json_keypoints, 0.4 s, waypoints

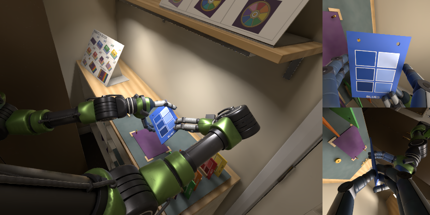R 589 -1 1089, -48 76 -44, -71 -4 71, 0, tips 0 -7 144, 12 7 147, -12 7 147. L 572 89 1062, 77 -10 -63, 62 -13 78, 113, tips 0 66 146, 12 -64 147, -12 -64 147. Camera 263 -350 1527, 44 66 -61, 87 -48 11
{"right": {"points": [646.4, -92.0, 1142.2, 596.0, -0.5, 1082.3, 581.9, -1.2, 1096.4], "thumb": [0.0, -7.2, 144.4], "index": [11.5, 6.6, 146.6], "middle": [-11.5, 6.5, 146.7]}, "left": {"points": [479.2, 101.1, 1137.6, 612.7, 80.5, 1113.8, 530.8, 97.2, 1010.7], "thumb": [0.0, 65.6, 145.9], "index": [11.5, -64.2, 147.0], "middle": [-11.5, -64.2, 147.0]}}

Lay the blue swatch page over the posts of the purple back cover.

{"right": {"points": [646.5, -92.1, 1142.3, 596.1, -0.5, 1082.5, 582.0, -1.2, 1096.6], "thumb": [0.0, 13.4, 132.7], "index": [11.5, -11.8, 137.2], "middle": [-11.5, -11.9, 137.2]}, "left": {"points": [479.2, 101.1, 1137.8, 605.5, 82.1, 1104.9, 538.0, 95.8, 1019.9], "thumb": [0.0, 48.4, 147.6], "index": [11.5, -50.9, 148.4], "middle": [-11.5, -51.0, 148.4]}}
